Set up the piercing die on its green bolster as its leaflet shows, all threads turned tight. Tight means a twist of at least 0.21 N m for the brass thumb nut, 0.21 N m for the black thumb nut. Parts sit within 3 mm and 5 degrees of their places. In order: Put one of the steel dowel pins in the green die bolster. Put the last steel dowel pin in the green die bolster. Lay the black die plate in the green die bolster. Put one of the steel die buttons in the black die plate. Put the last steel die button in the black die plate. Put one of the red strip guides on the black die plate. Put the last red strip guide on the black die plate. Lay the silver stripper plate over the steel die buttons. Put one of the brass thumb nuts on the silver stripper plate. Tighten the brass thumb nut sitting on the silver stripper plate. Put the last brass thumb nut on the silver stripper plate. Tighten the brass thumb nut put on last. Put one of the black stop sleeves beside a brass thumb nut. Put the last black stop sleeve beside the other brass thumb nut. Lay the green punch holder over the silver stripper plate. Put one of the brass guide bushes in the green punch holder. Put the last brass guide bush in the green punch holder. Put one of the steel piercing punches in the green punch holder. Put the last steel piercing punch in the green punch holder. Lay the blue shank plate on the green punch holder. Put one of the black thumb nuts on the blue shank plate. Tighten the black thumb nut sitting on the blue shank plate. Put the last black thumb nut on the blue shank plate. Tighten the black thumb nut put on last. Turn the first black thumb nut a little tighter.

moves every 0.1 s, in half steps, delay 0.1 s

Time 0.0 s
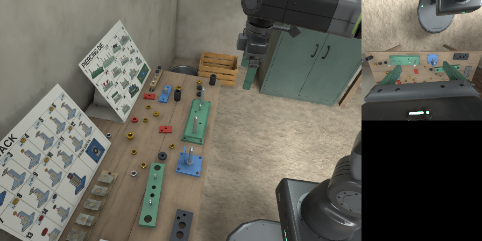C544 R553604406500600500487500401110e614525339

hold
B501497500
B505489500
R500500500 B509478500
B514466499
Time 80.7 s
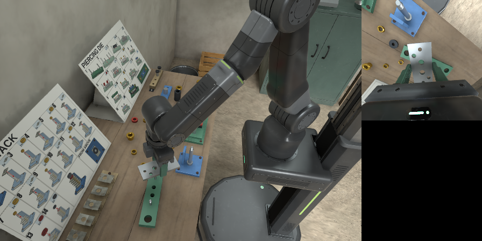C544 R493667370500600500546500411054e552540380

R548474602502468499500
R548484602502468499500
R548492602500468500500
R546496603500468500500
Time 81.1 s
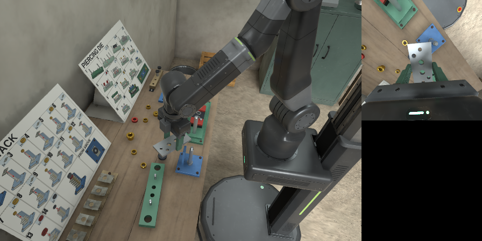C544 R501663389500600500564500423054e561534392

R547496605503468501500
R546496603503468501500
R548496602502468499500
R546498603500468500500
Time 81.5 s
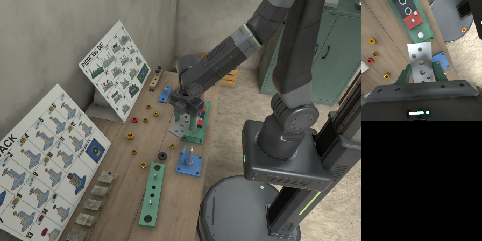C544 R512663411500600500580500440054e567531401

R547498605500468500500
R547498605502468499500
R546502603503468501500
R542512596503470501500
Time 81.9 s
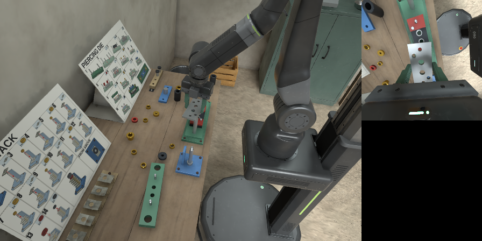C544 R523663436500600499593500464054e571530410

R532536572502476499500
R519558545502486499500
R507560519502494499500
R503544505
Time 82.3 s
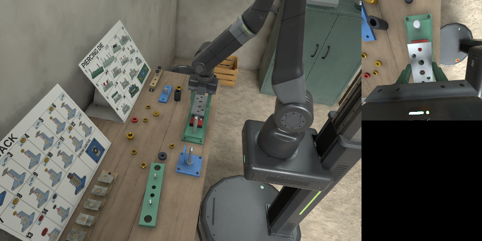C544 R529671449500600500598500478054e565532419

R500522500
hold
hold
hold
hold
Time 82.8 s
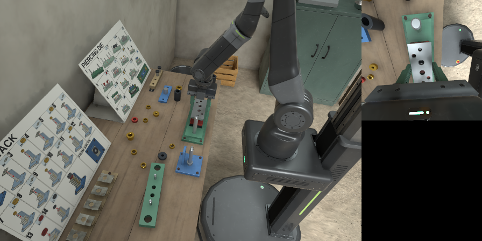C544 R529677450500600500598500479054e558535421

hold
R501498497
hold
R501498497
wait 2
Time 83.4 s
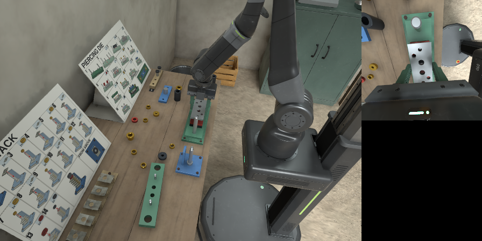C544 R529677449500600500598500479054e558535421

hold
R502500499
R502504499
R502508499
R500508500
R502508499
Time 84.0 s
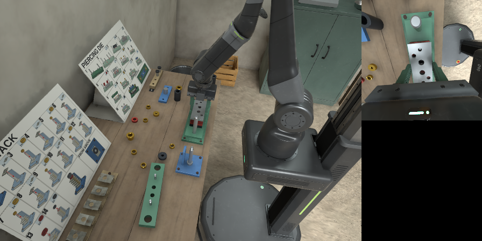C544 R529679449500600500598500479054e556536422

R502508499
R502508499501500502500
R502508499
R502508499
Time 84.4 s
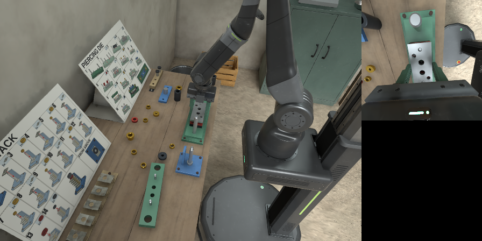C544 R529681449500600501598500479054e554538423

R502508499
R502504499
R502500499
hold
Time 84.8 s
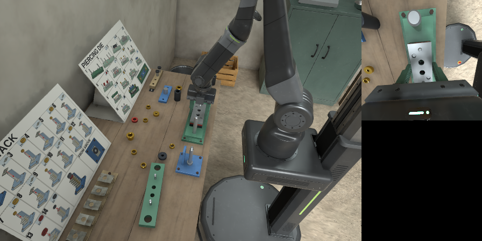C544 R529683449499600501598501479054e552539423

hold
R502496499
hold
hold
hold
R502500499500500500510
R502500499500500500507
R500502500
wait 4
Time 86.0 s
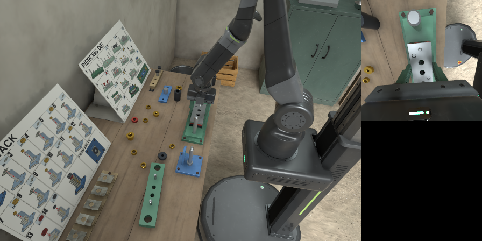C544 R529683449499600501598501479060e552539423

R502500499
R502496499
R502482499
R502466503
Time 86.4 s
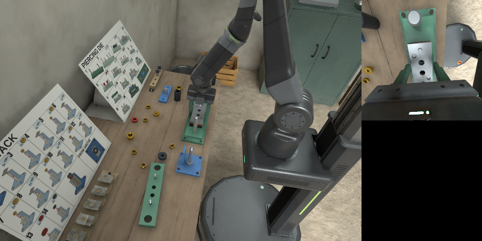C544 R529683449500600501598500479061e552539423

R504446526
R506432551500500500477
R506428570
R507436578
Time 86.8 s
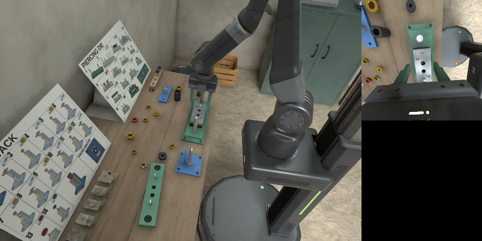C544 R529671457499600501598501479061e562534423

R507460590
R508486602
R508510606
R509524603
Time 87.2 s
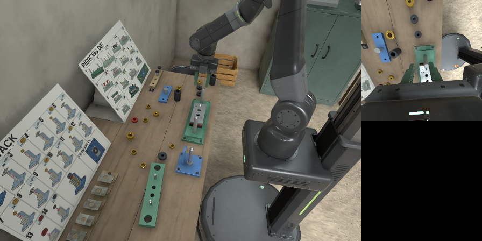C544 R531664477499600500598501479038e568533429

R509536601
R508546599
R508550599
R508550599
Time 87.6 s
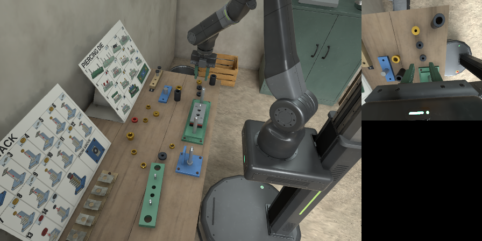C544 R533672500500600500598500479038e561541445

R508552592
R506554581
R504548552
R502540522
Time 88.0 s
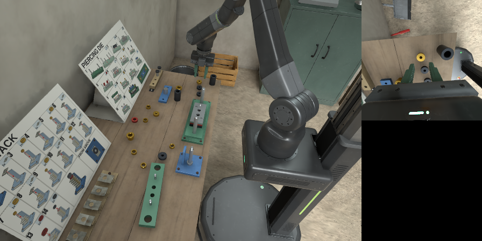C544 R534684519500600500598500479038e557552462

R500524504
R500508500
R502500499500500500500
hold
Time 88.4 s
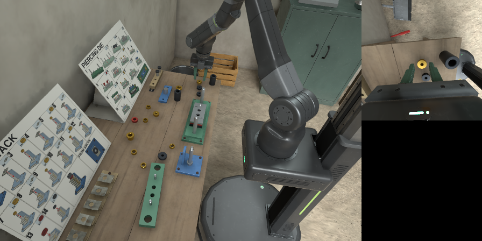C544 R534688520500600500598500479038e555557466

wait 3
R501498497
R500498496
hold
hold
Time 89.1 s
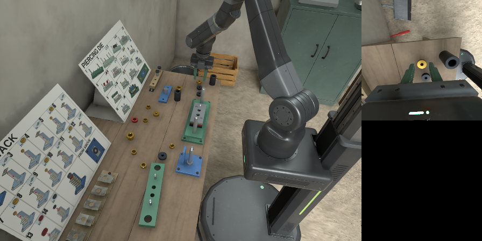C544 R534688520500600500598500479038e555557466

hold
R503502498
R504508500
R502516499
R500520500
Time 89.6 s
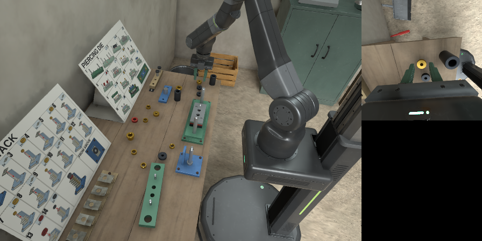C544 R534689520500600500598500479038e555557467

R502518499
R502512499
hold
R501500497
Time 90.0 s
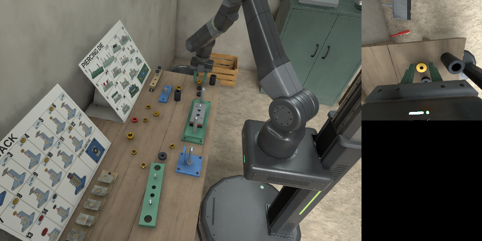C544 R535693520500600500598500479038e553560468

R501498497500500500480
hold
hold
hold
hold
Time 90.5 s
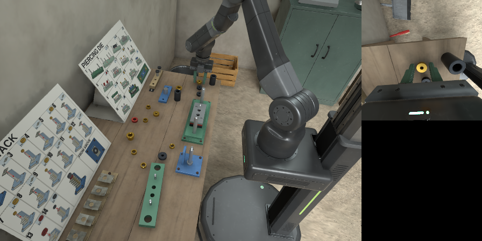C544 R534693520500600500598500479030e553560469

hold
hold
R502492499
R501482494
R501458478500496500500
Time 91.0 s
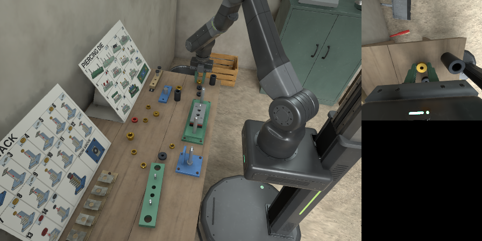C544 R534692520500600500598500479027e553559468

R499440458500492500500
R499434434500486500500
R498438414500482500500
R495442406500482500500
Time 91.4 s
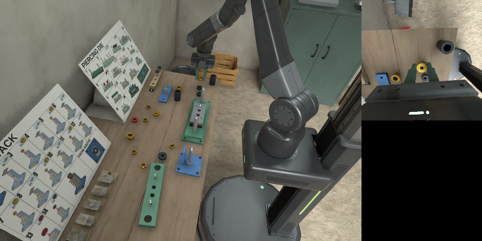C544 R534681510500600500599500487027e557550459

R497442405500482500500
R497442405500480500500
R497444405498480501500
R495454406497482499500
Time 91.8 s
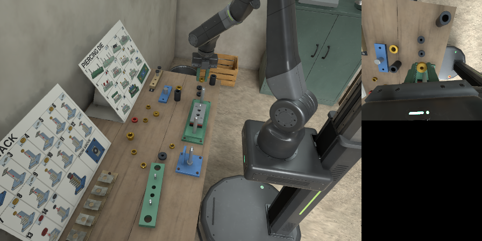C544 R533668489500600501600500501027e563539441

R495466406499482498500
R496488403500480500500
R497512405498480501500
R497540428498486501500
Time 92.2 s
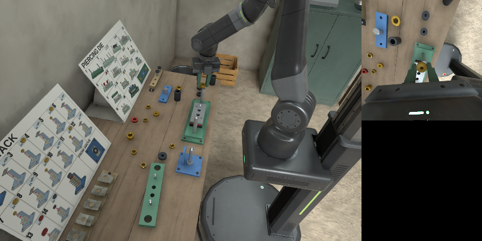C544 R532663469500600501599500515027e569532427

R497560457498492501500
R497560481
R498544494
R502522499
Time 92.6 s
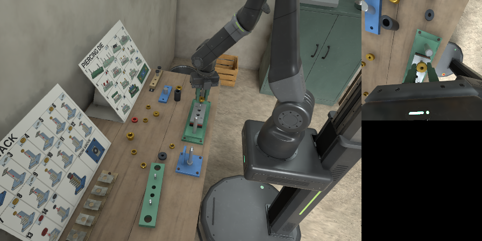C544 R531674461500600500598500521027e562535426

hold
hold
hold
hold
R500502500502500499500
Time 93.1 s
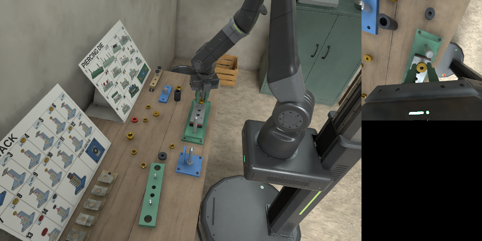C544 R531677461499600500598501521027e560536428

R500506500
R502508499
R502508499
R502508499
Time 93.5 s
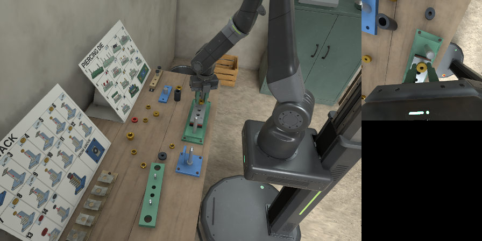C544 R531678461500600501598500520027e558537428

R502506499
hold
hold
R502502499500528500500
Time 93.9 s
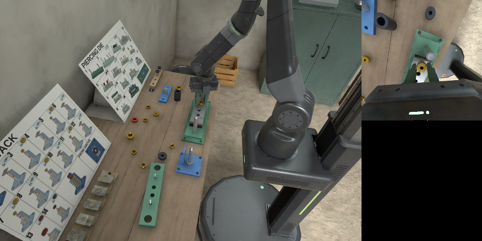C544 R531679461500600501598500521027e557537429

R502502499500558500500
R502502499500584500500
R501502497500602500500
R501502497500610500500
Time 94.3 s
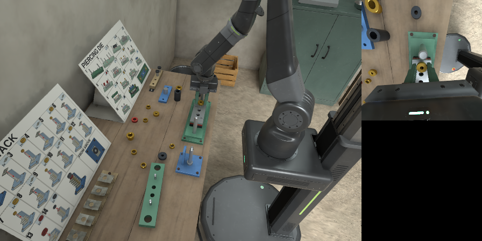C544 R531679461500600501599500483027e557537429

R501502497500612500500
R502502499500612500500
R502502499500612500500
R502502499501612502500
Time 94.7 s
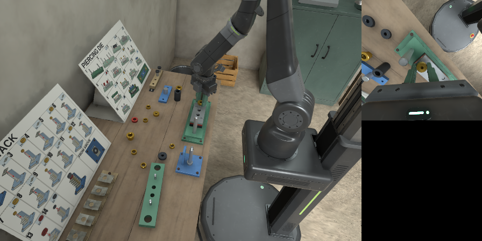C544 R531679461500600500555500417027e557537429

R500502500501612502500
R500502500500612500500
R500502500500612500500
R500502500500612500500
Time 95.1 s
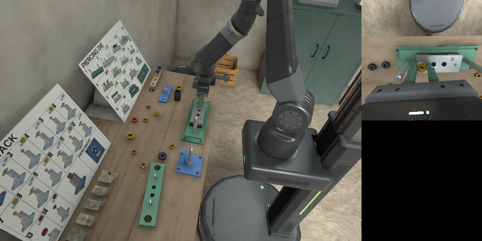C544 R531679461500600500476500403027e557537429

R500502500500612500500
R500502500503612501500
R500502500503612501500
R500502500500612500500
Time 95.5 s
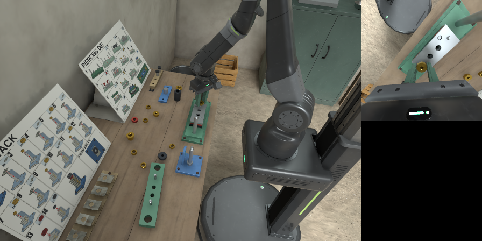C544 R531679461500600500412500452027e557537429

R500502500500614500500
R500502500501614502500
R502502499501612502500
R502502499500612500500
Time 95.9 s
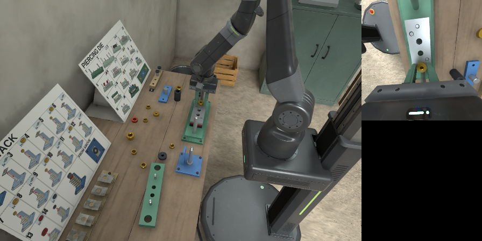C544 R531679461500600500405500532027e557537429

R503502501500612500500
R503502501500612500500
R502502499502610499500
R502502499502596499500
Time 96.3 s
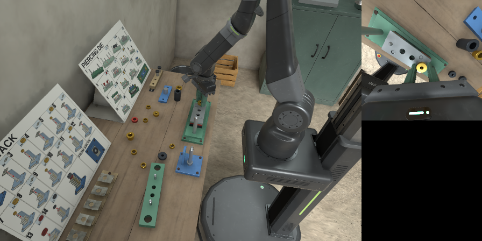C544 R531679461500600500450500587027e557538429

R502502499500578500510
R502502499501554502508
R502502499503528501500
R502502499500488500500
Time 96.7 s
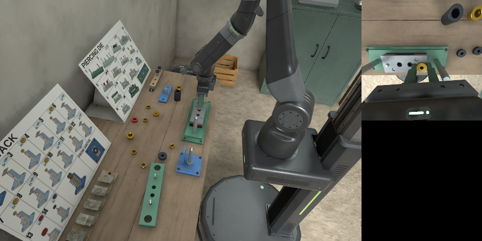C544 R531679461500600500513500599027e557538429

R502500499500448500500
R502498499500414500500
R502498499500394500500
R500498500500388500500
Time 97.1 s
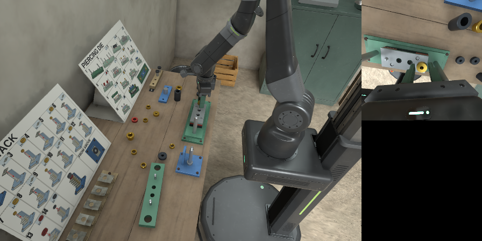C544 R532680461500600500483500599035e557538429

R500500500500386500500
R502500499500384500500
R502498499499384498500
R502498499499384498500
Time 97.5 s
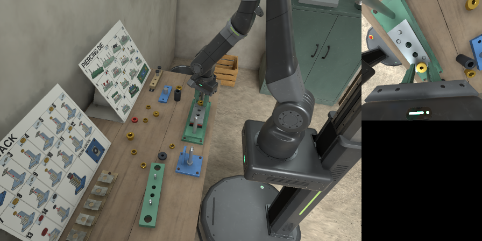C544 R531680461500600500415500552035e557538429

R499498498500386500500
R502500499500386500500
R502500499500384500500
R502500499500384500500
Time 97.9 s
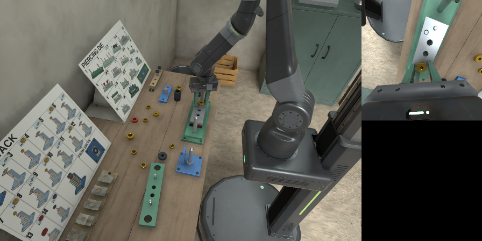C544 R531679461500600500402500480035e557538429

R502498499500384500500
R502498499499386498500
R500498500499386498500
R499500498500384500500
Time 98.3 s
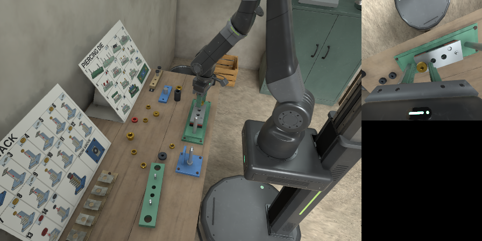C544 R532679461500600500452500412035e557538429

R502500499500384500500
R502498499500384500500
R502498499500386500500
R502498499500386500500
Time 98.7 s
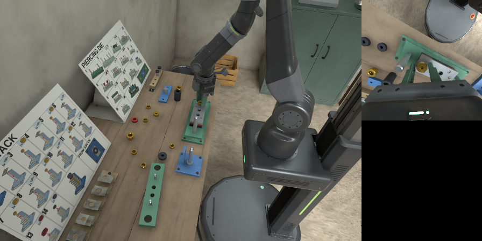C544 R531679461500600500545500411035e557538429

R502500499500384500500
R502500499500384500500
R502498499500386500500
R501498497500386500500
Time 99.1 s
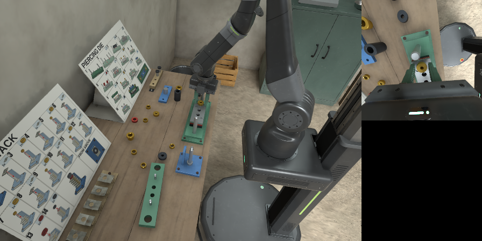C544 R531679461500600500597500476035e557538429

R501498497500388500500
R502500499500400500500
R500498500500420500483
R500498500500446500500
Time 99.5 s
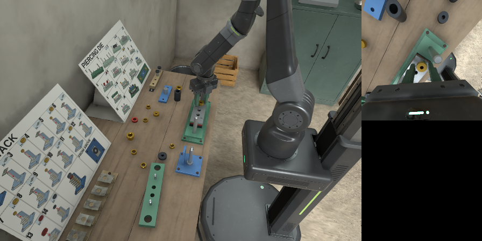C544 R531679461500600500585500553035e557537429

R502498499500468500500
R502500499500484500500
hold
hold
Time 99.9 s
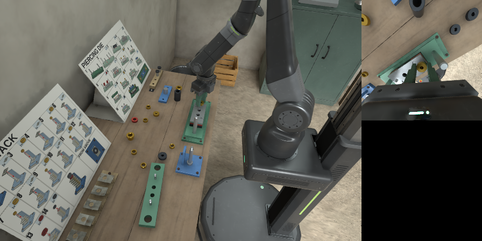C544 R531679461500600500566500575027e557537429

hold
hold
R502500499500530500500
R502500499500562500500
R502500499500588500500
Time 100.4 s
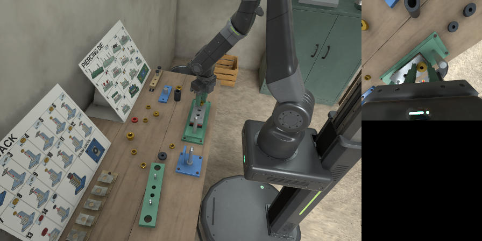C544 R531679461500600500576500565027e557537429

R502500499500604500500
R502500499500614500500
R502500499500616500500
R502500499501616502500
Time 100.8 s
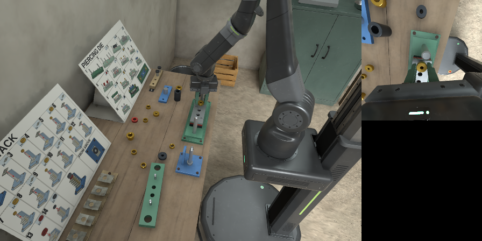C544 R531679461500600500600500492027e557537429

R502500499503616501500
R502500499500614500500
R502500499500614500500
R502500499500616500500
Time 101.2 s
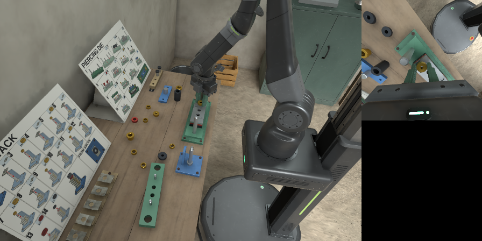C544 R531679461500600500559500420027e557537429

R502500499500616500500
R502500499500616500500
R500500500500616500500
R500500500502616499500
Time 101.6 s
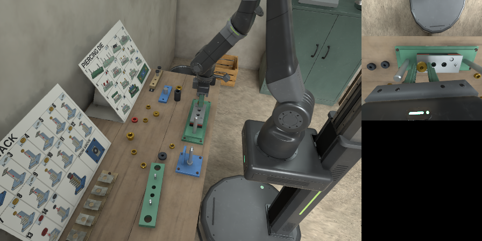C544 R531679461500600500477500403027e557538429

R500500500503616501500
R500500500501614502500
R500500500501614502500
R500500500500616500500
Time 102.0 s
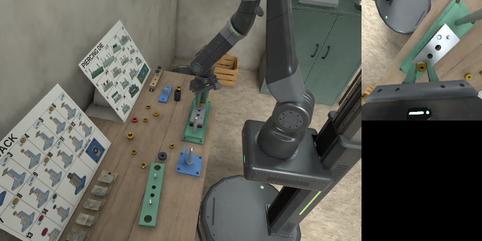C544 R531679461500600500411500454027e557538429

R500500500500616500500
R502500499501616502500
R502500499503616501500
R502500499502616499500
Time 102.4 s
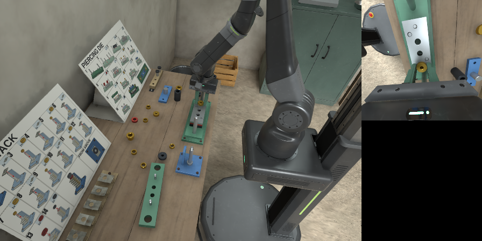C544 R531679461500600500407500538027e557538429

R502500499500614500500
R502500499501614502500
R502500499501614502500
R502500499500600500500
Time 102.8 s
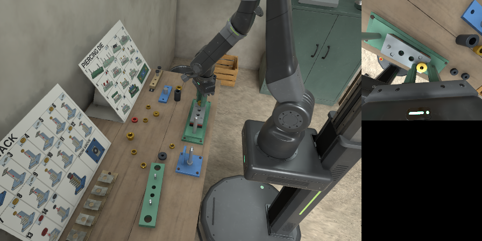C544 R531679461500600500458500591027e557538429

R502500499500580500510
R502500499500554500508
R502500499500528500500
R502500499502486499500
